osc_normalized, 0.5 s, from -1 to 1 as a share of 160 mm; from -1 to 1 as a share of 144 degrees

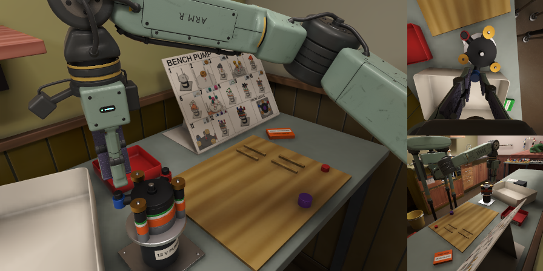R 584 352 984, 0 0 -100, -99 -10 0, 18. Base. Camera 200 349 1237, 83 -31 -47, -36 -93 -2

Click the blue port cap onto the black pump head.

[-0.018, 0.028, -0.023, -0.002, 0.000, 0.008, 0.83, 0.000, 0.000, 0.000]
